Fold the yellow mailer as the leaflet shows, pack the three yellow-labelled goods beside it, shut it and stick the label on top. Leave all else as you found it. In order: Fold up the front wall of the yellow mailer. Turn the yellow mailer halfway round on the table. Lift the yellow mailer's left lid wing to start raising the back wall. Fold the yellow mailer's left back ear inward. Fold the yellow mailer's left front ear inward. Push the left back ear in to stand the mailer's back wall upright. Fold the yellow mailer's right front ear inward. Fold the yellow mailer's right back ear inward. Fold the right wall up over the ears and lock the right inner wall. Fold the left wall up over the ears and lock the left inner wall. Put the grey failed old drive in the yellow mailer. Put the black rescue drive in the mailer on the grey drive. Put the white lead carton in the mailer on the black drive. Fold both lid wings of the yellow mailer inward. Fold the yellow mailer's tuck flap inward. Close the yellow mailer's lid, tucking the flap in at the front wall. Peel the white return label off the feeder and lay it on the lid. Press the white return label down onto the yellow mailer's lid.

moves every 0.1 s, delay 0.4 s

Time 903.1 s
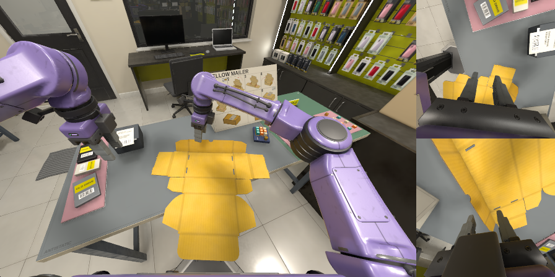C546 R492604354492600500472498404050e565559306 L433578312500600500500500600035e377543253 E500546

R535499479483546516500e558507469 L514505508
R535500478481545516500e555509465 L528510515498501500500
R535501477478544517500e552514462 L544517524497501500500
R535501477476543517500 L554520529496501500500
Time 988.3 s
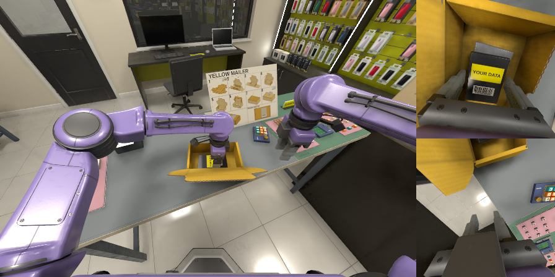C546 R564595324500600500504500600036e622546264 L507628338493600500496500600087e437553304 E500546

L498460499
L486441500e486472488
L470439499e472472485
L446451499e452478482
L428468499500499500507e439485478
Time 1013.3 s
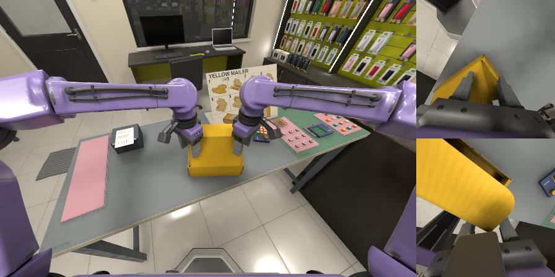C546 R531599333500600499568501573052e598534283 L484600331500600500427500568051e415529285 E500546

R500509507 L500510508
L500505504500500500503
hold
hold
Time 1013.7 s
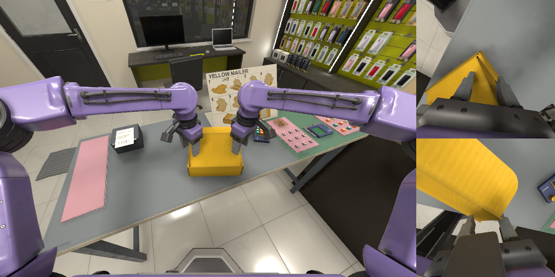C546 R531604338500600499568500573052e597537287 L484604336500600500427500568050e416532288 E500546

hold
R500500501
hold
hold
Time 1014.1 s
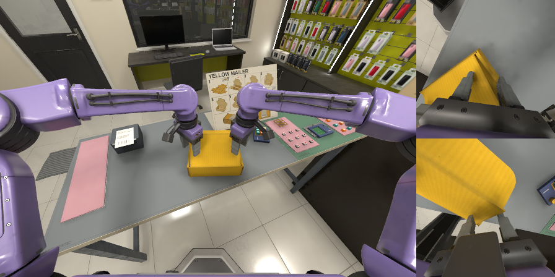C546 R531606339500600500568500573052e596538288 L484606337500600500427500569053e417533290 E500546

hold
L497495504507500500522
L495489509514502501540
L497485515520510502536
L503485518521520504500e494497494
L512489519517533508500e500505504
R501499498 L520492518511541511500e507510511
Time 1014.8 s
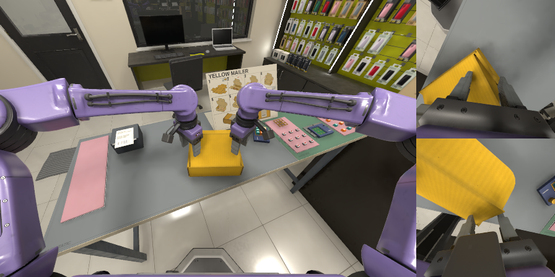C546 R531606339500600500568500573052e596538288 L483605338500600504427497568073e416533289 E500546

R504491488 L524497515505545513500e514512516
R507483473502503500500 L523498512502542513500e514513516
R504487453512516502500 L516499506501529509500
R494499441523530504540e525478456
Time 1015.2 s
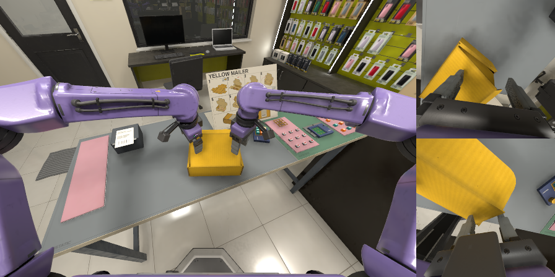C546 R531606339500600500568500573052e597538288 L485600344499596528450475583094e414531287 E500546

R473515445530539508540e500470466 L502501500
R454524461531540511540e461459486
R442531483529537515500e427454502
R440534499527533517500e404461509 L497501502500500500500
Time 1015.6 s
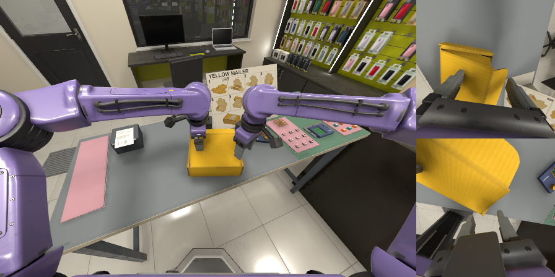C546 R532602327499600508576495565052e602535281 L492600348499595531497469595094e419536292 E500546

R450533510519522514500 L498501502
R463529517
R479518516
R491509510500500502500
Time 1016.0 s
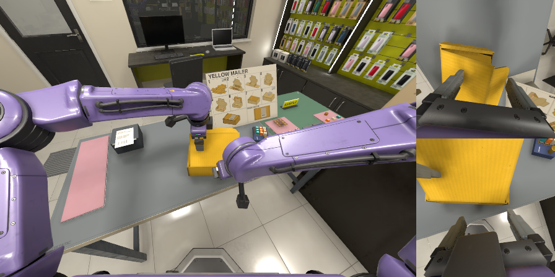C546 R517610315499589546598491518094e592521273 L492600348499595531497469595094e419536293 E500546

R497502504
hold
hold
hold
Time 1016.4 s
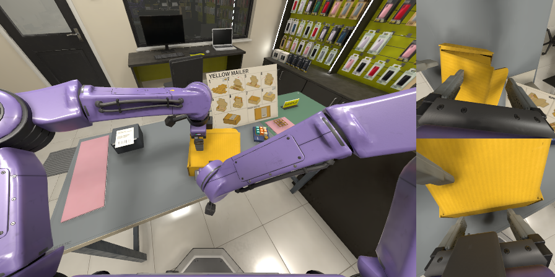C546 R505619320499582557600499503094e567517278 L492600348499595531498469595094e420536292 E500546

hold
L500501496495500500488
R500500501 L500502493490500500484
L500505495486500499500
L500508498483500499493
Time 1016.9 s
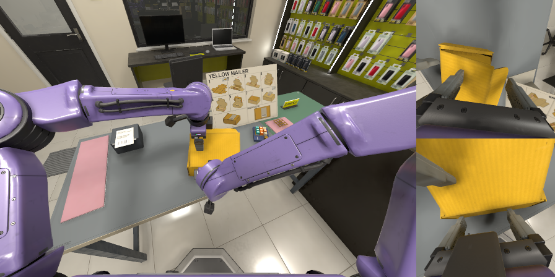C546 R504619320498582557600501503094e567518279 L492600348499595531498469595094e419536292 E500546

L500510500482500499500
L500510499481500500493
L500510498481500500500
L500509497482500500493
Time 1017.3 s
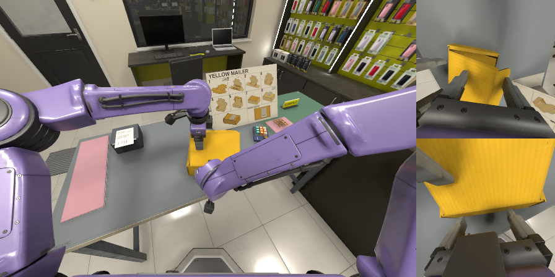C546 R504619320498582557600501503094e567518279 L492601346499598519497481598071e420537293 E500546

L500508496483500499500
L500508497485500499496e512515510
L500508498486500500497e512516509
L500509500488500500500
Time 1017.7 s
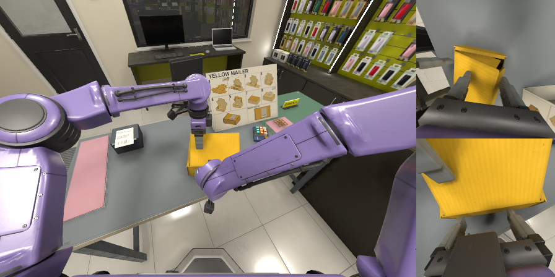C546 R504619320498582557600501503094e567518279 L492604346500600495498505600058e425541297 E500546

L500510501492500500500
L500511503
L500511505501500500500
L500512506505500501509
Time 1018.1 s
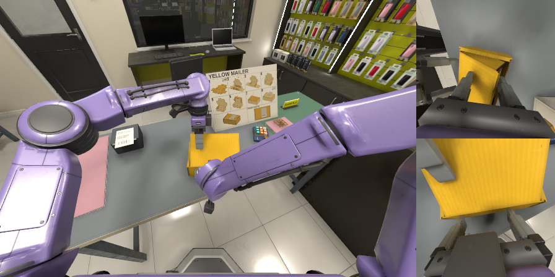C546 R504619320498582557600501503094e567518279 L492606345500597477498523597055e430546300 E500546

L500512508512500501500
L500511508517500501509
L500509509521500500500
L500508508520500500500
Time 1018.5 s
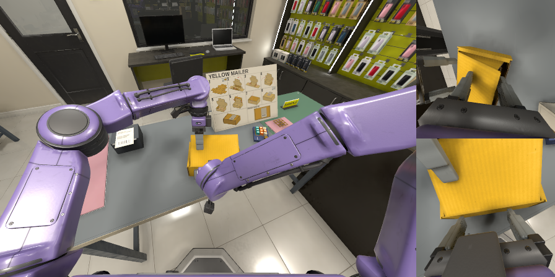C546 R504620320498582557600501503094e567518280 L492610347501596472498528596065e433550302 E500546

L499509507514500500500
L499511504
L499509503e497506502
hold
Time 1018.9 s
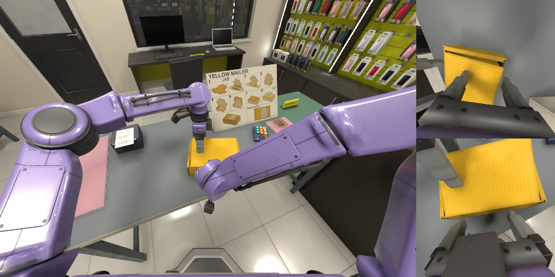C546 R504619320498582557600501503094e567518280 L492613349500600492498508600074e429548301 E500546

L499503501
hold
hold
hold
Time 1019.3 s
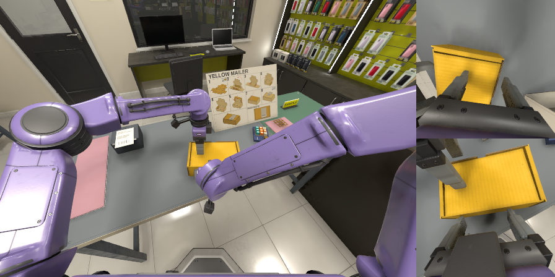C546 R504619320498582557600501503094e567518280 L492616350500600500498500600074e426547300 E500546

hold
hold
R499501501
hold
hold
R500500501
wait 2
R500491496 L499490502
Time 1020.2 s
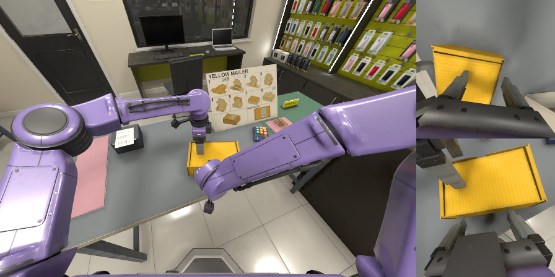C546 R504620321498582557600501503094e566518280 L492616350500600500498500600074e426548301 E500546

R501482490499499499500 L498477502503499501500
R504472484496491493500e526495487 L492462505516498502500
R510467481491480487460e540502491 L483456507532497504466
R518467482487469482460e554512497 L472459513544496505500e464464467
R526470486484462480460e559519500 L464465518549495506500e464470466
R533475490482458480460e558527501 L459472522550495506500e468479469
R536477493482457482460e554530500 L457475524550495506500e475485474
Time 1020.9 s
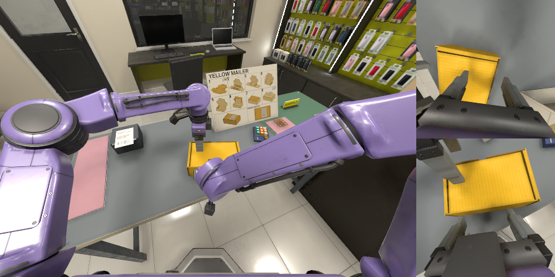C546 R504616318498583556600500504094e570516276 L492611351499600502497498600074e425543298 E500546

R538479493482456484481e548531498 L456477524550495506500e481493483
R539480493482455487500e540530497 L457477522550495506500e487501493
R539480494482454489500e535528495 L463480519544496505500e492507501
R538481495482454492500e528525495 L471485515535497504500e497510506
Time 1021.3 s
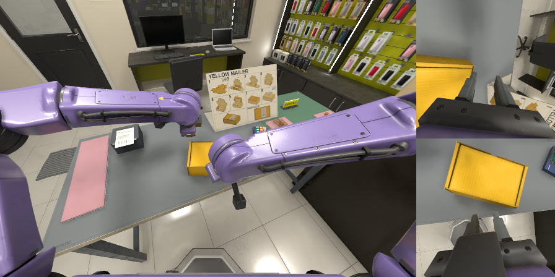C546 R513603312498592539585481549019e591522276 L479596357490580559493440580040e413532286 E500546

R533484496485460495500e521520495 L483491510521498503500
R527488496488469497500e514514496
R516493497493482498500
R507496499496492499500
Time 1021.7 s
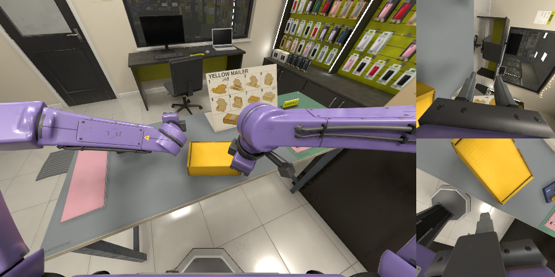C546 R527595309498599517542485589000e607533274 L464587365482532593495405531040e406531282 E500546

R501499500
hold
hold
hold
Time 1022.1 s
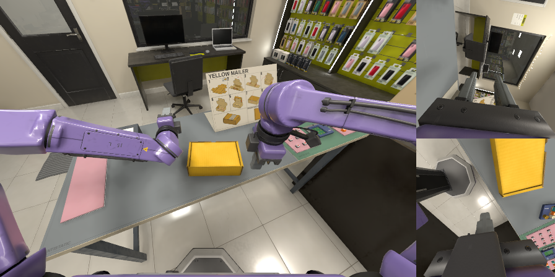C546 R537590308499600501502499600000e613539272 L460585367480514597497401513040e406533283 E500546

hold
R500500499
hold
hold
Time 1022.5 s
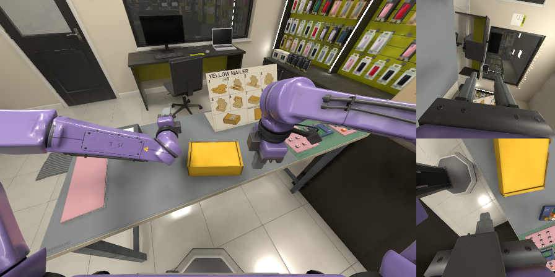C546 R537590308499600499500501600000e613539272 L460585367480514597498401513040e406533283 E500546

hold
B500500505
B500500519
L499500499 B500500538
L497500499 B500500550
R498499500500499499500 B500500550
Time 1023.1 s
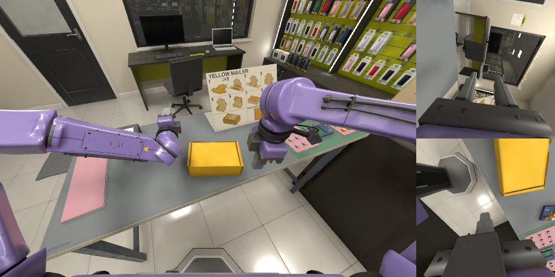C546 R537590308499600499500501600000e613539272 L459585367480514597498401513040e406533284 E500546

L498500500 B500500539
B500500520
L503500500
hold
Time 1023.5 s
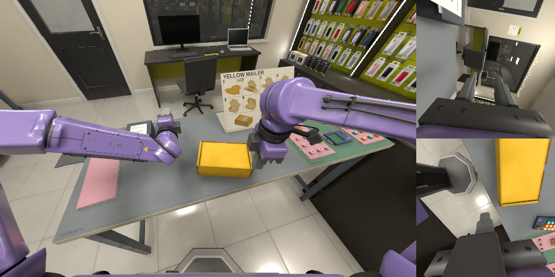C546 R537590308499600499500501600000e614539270 L459585367480514597498401513040e407533285 E500546

L502500500
hold
hold
hold
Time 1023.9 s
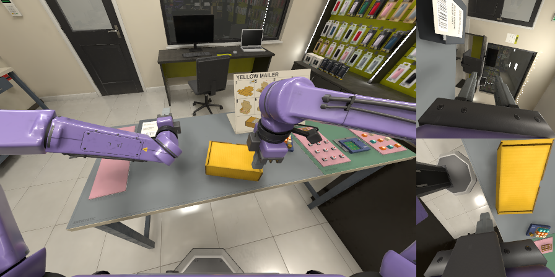C546 R537590308500600499499501600000e613539273 L459585367480514597498401513040e406533283 E500546

hold
L488507489
L473514476500499500500
L457523463500498500500
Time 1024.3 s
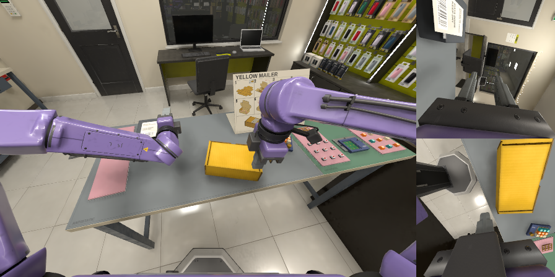C546 R537590308500600499499501600000e613539272 L459585367480514597498401513040e407533283 E500546

L449529457500497500500
L448540460500497499500e459525479
L455547470e467529488
L471548490500498499500e486528506
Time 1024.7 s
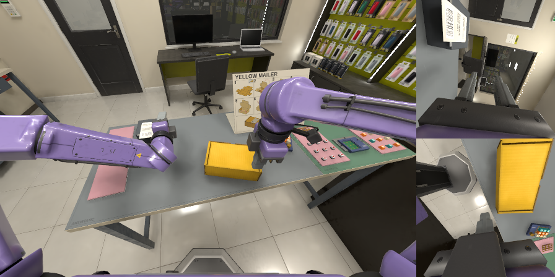C546 R537590308500600499499501600000e613539272 L453588362479514597498401514040e402534281 E500546

L487542506
L498527511
hold
hold
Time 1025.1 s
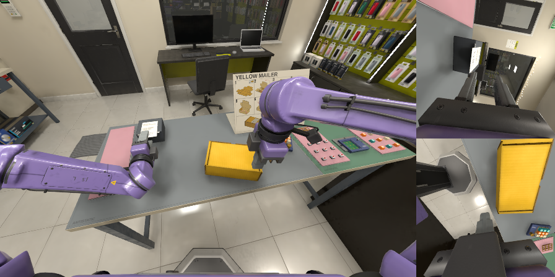C546 R537590308500600500499500600000e613539273 L436603349477514596496401513040e389541274 E500546

hold
hold
L496502514500501500500
L493504528500502501500
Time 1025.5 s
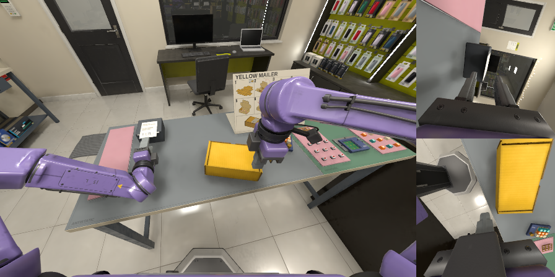C546 R537590308500600499499501600000e613539272 L435612351476514596496401513040e390547279 E500546

L490505538500503501500
L490506536499503500500
L493504524
L497502511
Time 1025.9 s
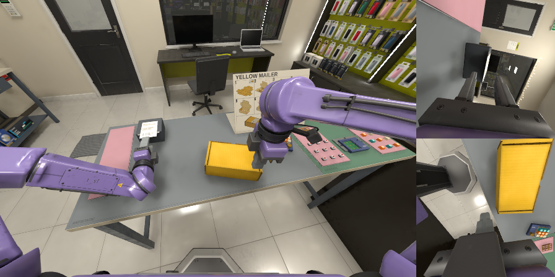C546 R537590308500600499499501600000e613539272 L434612354476514596496401513040e390546280 E500546

L499500502500501500500
L500500500500501500460
hold
L500500500500500500500
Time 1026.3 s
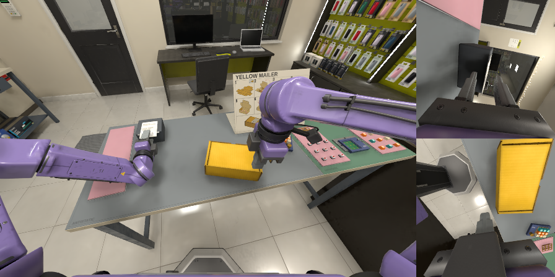C546 R537590308500600499499501600000e613539272 L431614365479514597497401514040e393545282 E500546

hold
L500501500
L500495500
L500487500
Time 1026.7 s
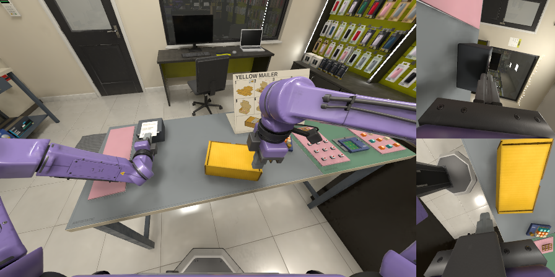C546 R537590308500600500499500600000e613539273 L431613366480513597497401513000e393545282 E500546

L500476499
L500469499
L500466499
L500467500
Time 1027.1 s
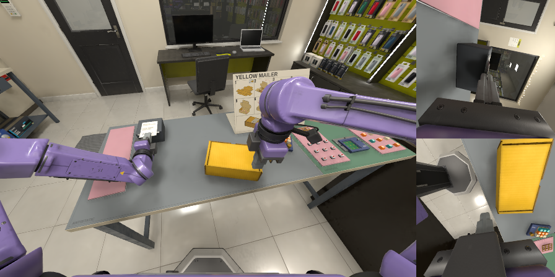C546 R537590308500600499499501600000e613539272 L431612366480514597497401514000e393544281 E500546

L500478500
hold
L500498500
hold
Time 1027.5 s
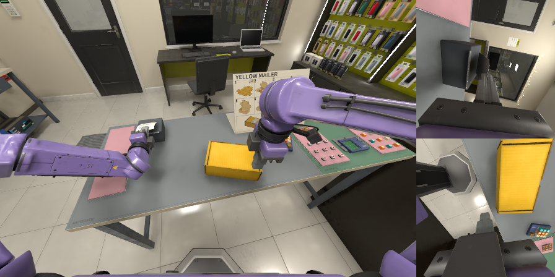C546 R537590308500600499499501600000e613539272 L431603366480514597497401514000e392538276 E500546

hold
hold
hold
hold
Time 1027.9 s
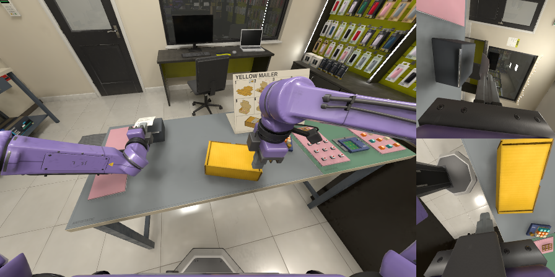C546 R537590308500600499499501600000e613539272 L431597366480514597497401514000e392535272 E500546

L501500501
hold
hold
hold
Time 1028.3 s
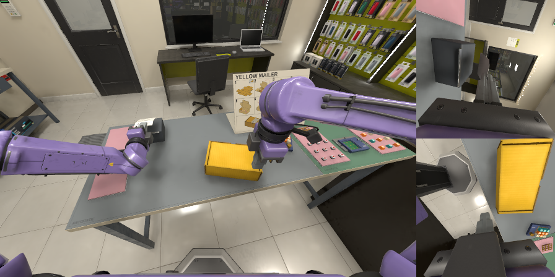C546 R537590308500600499499501600000e613539272 L431597366480514597497401514000e392535272 E500546

L513499494500501500500
L528499488500503500500
L546498481500505500500
R501500501 L555498478500506500500e519498518
R502502509500501500500 L560497477500507500500e524498521
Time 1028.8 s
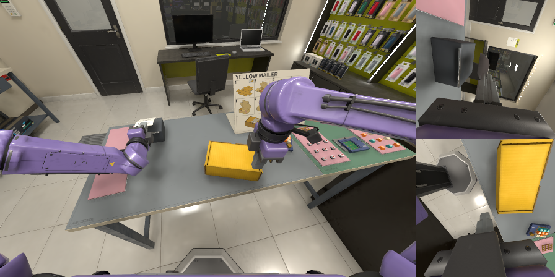C546 R537590308500600499499501600000e613539272 L431597366480514597497401514000e392535273 E500546

R503504519500502500500 L560497476500507500500e528498522
R504506529500503500500 L560497476500507500500e533497522
R506508536500504500500 L560498477500507500500e536498522
R507509539500504500500 L561498477500507500500e540499522
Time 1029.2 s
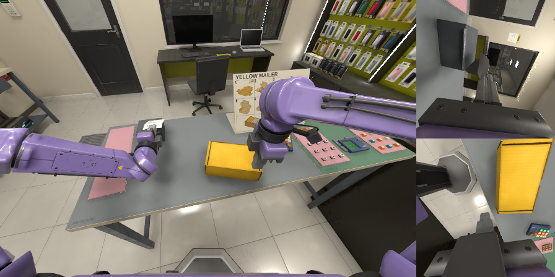C546 R537590308500600499499501600000e613539272 L445597360485514598498401514000e397534277 E500546

R507509540501505500500 L561498476500507500500e542499520
R506508539501505500500 L561498476500507500500e544500518
R506508539501504500500 L560499476500507500500e546502515
R506508540501504500500 L560500476500507500500e547503513
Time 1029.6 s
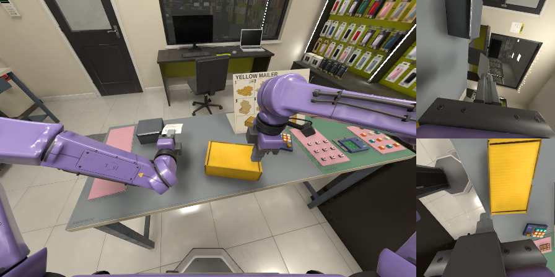C546 R538592317500600499502501600000e611540276 L467596352493514599499401514000e408533285 E500546

R506508539501504500500 L560502476500507500500e549505511
R505507534501504500500 L560505476500507500500e550508509
R504506526501503500500 L557509477500507500500e549512507
R502503515 L549511480500506500500
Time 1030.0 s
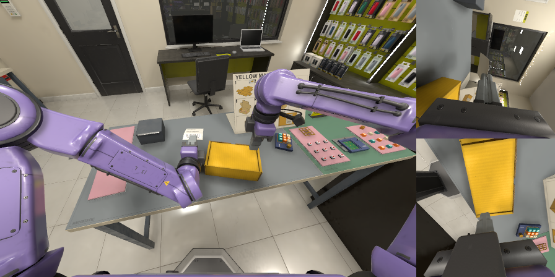C546 R541595331500600499508501600000e608542281 L489595343501514599500401514000e424534292 E500546

R501501506 L538510484500505499500
L522507490
hold
hold
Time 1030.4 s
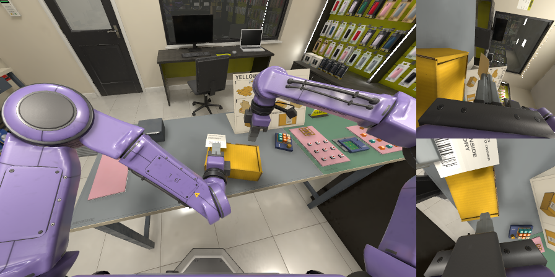C546 R543598344500600499513501599000e603544286 L511597334509514599502401514000e442536296 E500546

hold
hold
R485503502 L500510500
R469508504 L500520500
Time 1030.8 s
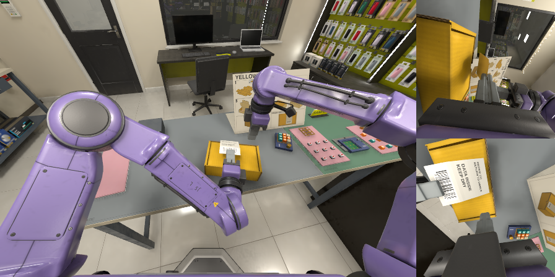C546 R543598345500600500513500599000e603544287 L521600330513514598502401514000e452539296 E500546

R452516507 L499524498e512513505
R448522508500501500500 L498520497e509512504
R459529506 L499516495e508510503
R478532502 L500514495e508508502
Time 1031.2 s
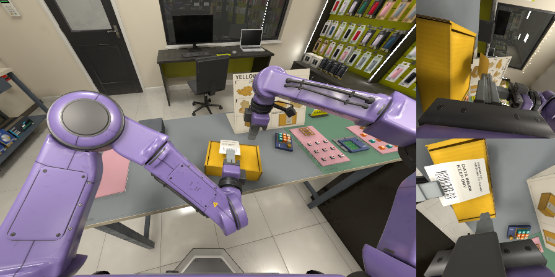C546 R543598345500600500513500599000e602544287 L521600330514514598501401514000e452539296 E500546

R493529500 L501509496e506505501
R500524500 Le502502501
R500517500
R499513500
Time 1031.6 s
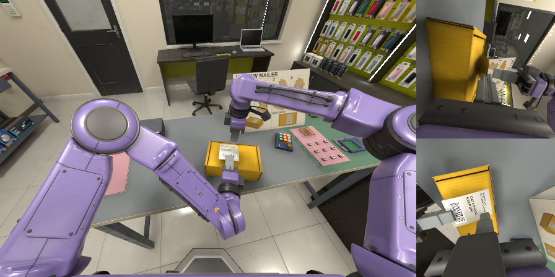C546 R525605348501600499514500599000e590545295 L521608329514514598501401514000e456543297 E500546

hold
hold
hold
L499498500500501500516
